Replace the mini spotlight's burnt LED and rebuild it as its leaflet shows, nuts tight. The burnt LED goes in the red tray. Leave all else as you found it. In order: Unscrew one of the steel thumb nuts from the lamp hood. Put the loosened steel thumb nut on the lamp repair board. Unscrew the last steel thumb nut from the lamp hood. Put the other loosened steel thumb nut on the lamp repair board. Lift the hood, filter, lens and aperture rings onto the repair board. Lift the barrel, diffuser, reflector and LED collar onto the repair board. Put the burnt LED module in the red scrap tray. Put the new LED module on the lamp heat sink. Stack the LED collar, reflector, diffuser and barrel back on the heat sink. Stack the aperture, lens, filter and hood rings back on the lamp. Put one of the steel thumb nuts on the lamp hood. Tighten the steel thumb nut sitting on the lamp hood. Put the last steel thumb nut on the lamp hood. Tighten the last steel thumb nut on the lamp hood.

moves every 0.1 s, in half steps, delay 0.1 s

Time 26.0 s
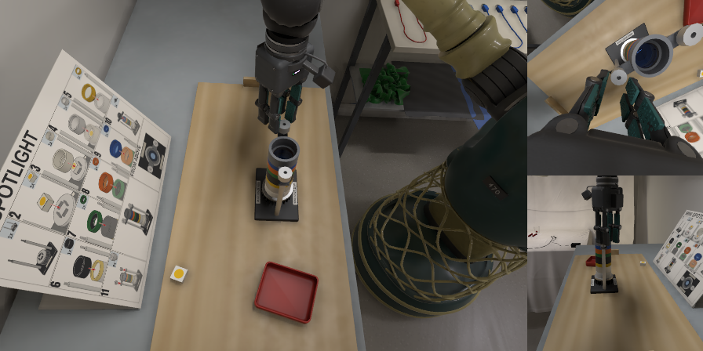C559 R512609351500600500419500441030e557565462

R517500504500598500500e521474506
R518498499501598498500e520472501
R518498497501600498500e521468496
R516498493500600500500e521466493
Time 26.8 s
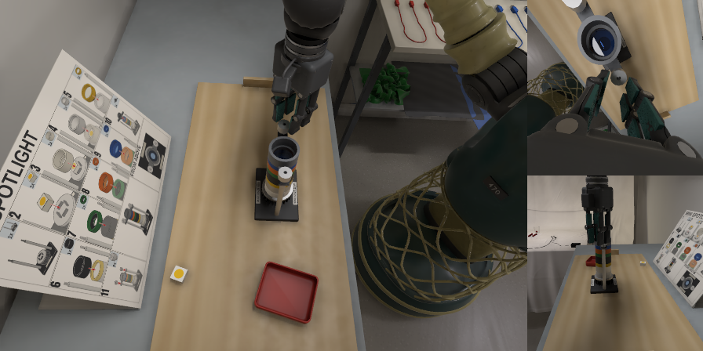C559 R519609350500600500438500579028e566552461

R498500503500480500500
R493500509500430500500e483530515
R488500511500404500500e478540515
R485500509500398500500e477538512
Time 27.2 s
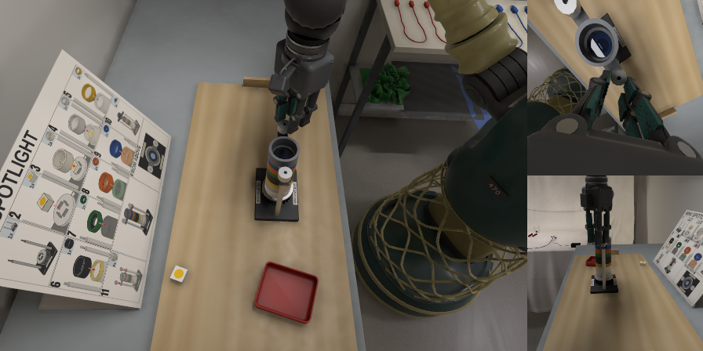C559 R519608351500600500431500572024e566553461

R485500506500398500500e478536508
R483500502499400502500e479534504
R483500499499400502500e480530499
R483500496500402503500e480526497
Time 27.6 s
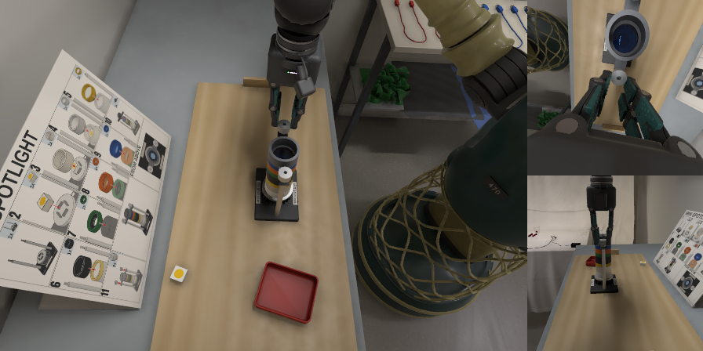C559 R515608352500600500400500503024e561561463

R485500493502402501500e478526492
R486500489500398500500e479524491
R487500487499400502500e480522489
R492500491499432502500
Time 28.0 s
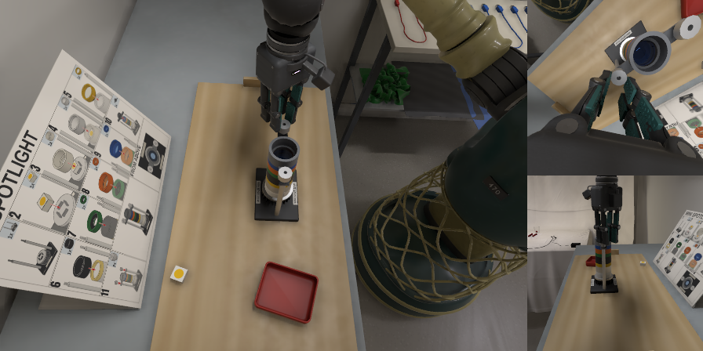C559 R512608351501600500426501433024e556566461

R498500496499474502500
hold
hold
R500498500502500501490
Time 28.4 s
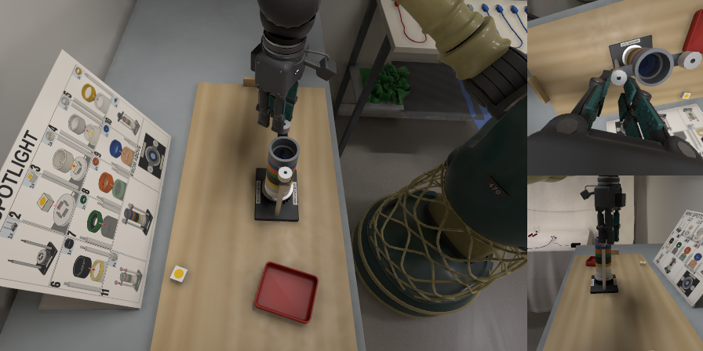C559 R511608350500600499450500414024e555568461

hold
R500496500
R500492500
R500490500
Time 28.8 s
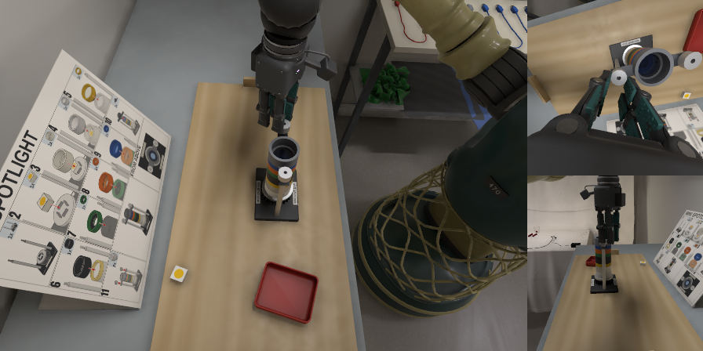C559 R511608350500600500450500413024e555568460

R501490498
R501488498
R501486498
R500488500
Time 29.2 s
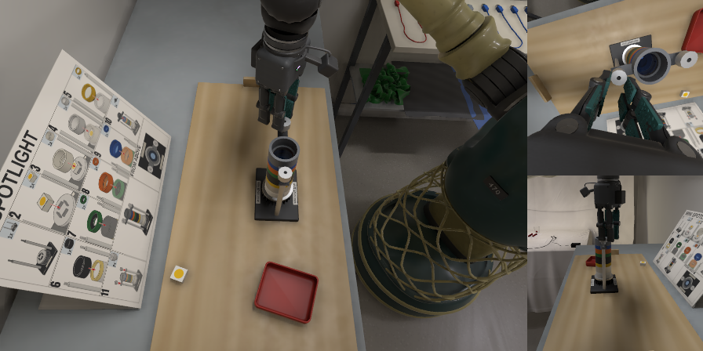C559 R511606350500600500450500414024e555567460

hold
hold
R501500498
hold
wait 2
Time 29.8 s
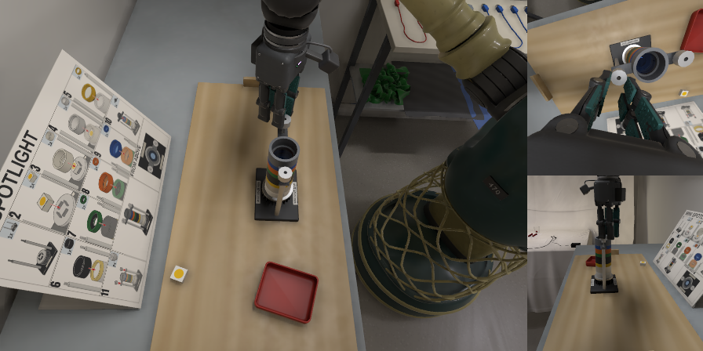C559 R511605350500600500450500414024e555566460

R501498498
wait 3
R499484504500506500500
R496472515500514500500
R487484541500524500500e513506526
R476510568502534501500e515524548
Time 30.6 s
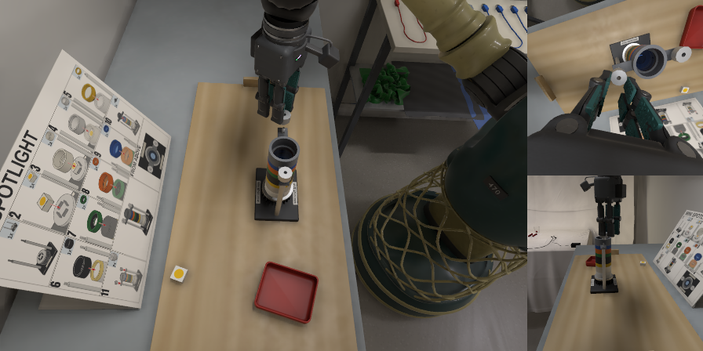C559 R510602351500600500445500416024e556565460

R473542578500542500500
R476566568500546500500
R482582555501552498500
R485590542501554498500e506540538
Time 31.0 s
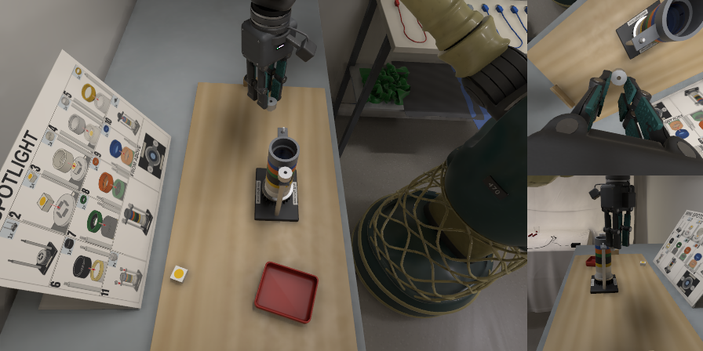C559 R505610366500600500423500437024e560572472

R488596531500554500500e502540530
R492600522502552501500e501536524
R497598513500548500500e499532517
R498592509500542500500e497528513
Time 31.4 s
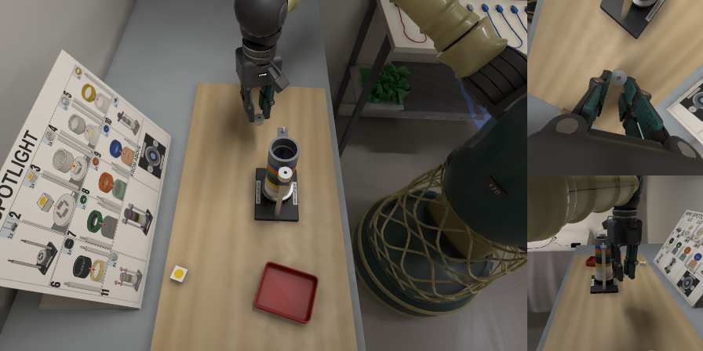C559 R502631374500600501404500473024e560580478

R499574504500534500500e497522510
R502554501500524500500
R501534498499512502500
R501518498499504502500
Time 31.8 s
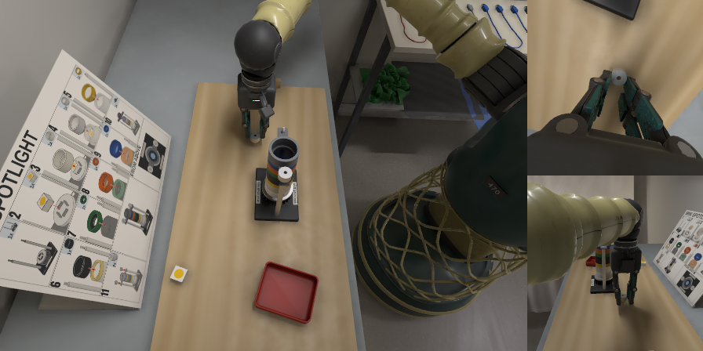C559 R502648375500600501400500499024e559585480

R502508501
R501502498
hold
hold
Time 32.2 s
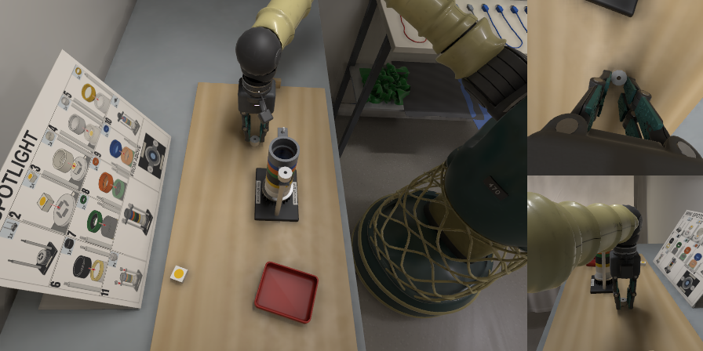C559 R502651375500600500400500501024e560586481

R500500500500500500500
hold
hold
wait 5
R501500498500500500516
